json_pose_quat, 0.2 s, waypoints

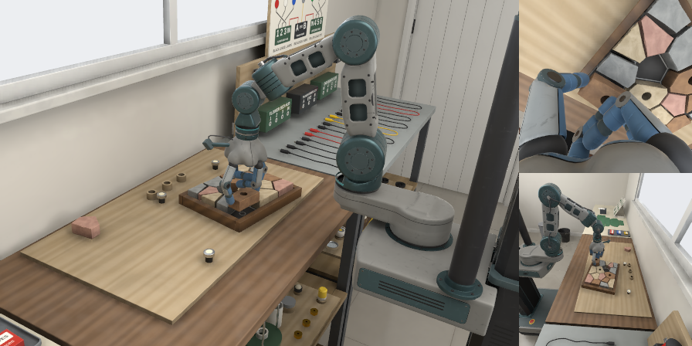R 507 64 93, 0 1 -100, -21 -98 -1, 78, tips 0 -48 157, -23 0 97, 0 49 158, 15 0 130. Base. Camera -81 1128 719, 41 -81 -42, -88 -48 6
{"arm": {"position": [0.507, 0.064, 0.093], "rotation": [0.004, -0.994, 0.105, -0.001], "gripper": 0.078, "thumb": [0.000, -0.048, 0.157], "index": [-0.023, 0.000, 0.097], "middle": [0.000, 0.049, 0.158], "ring": [0.015, 0.000, 0.130]}, "base": [0.000, 0.000, 0.000]}

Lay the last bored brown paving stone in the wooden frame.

{"arm": {"position": [0.507, 0.064, 0.089], "gripper": 0.063, "thumb": [0.000, -0.037, 0.155], "index": [-0.023, 0.000, 0.099], "middle": [0.000, 0.032, 0.154], "ring": [0.017, 0.000, 0.127]}}
